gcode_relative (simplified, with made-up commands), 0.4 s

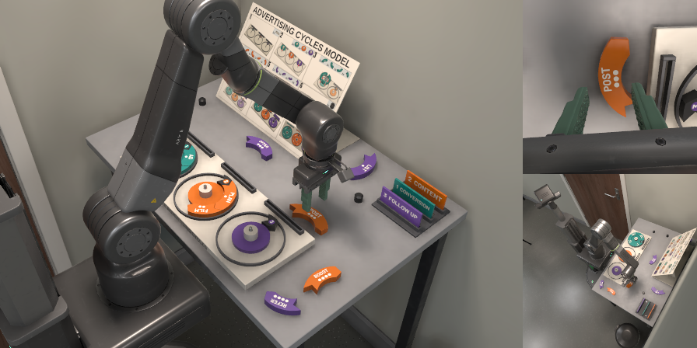R 490 -102 65, 0 0 -100, -100 -6 0, 46. Base. Camera -210 -767 1040, 46 57 -68, 77 -63 0

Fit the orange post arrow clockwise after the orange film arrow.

G91 G1 X0.0 Y0.5 Z-30.0 A0.0 B0.0 C0.5 S45.9
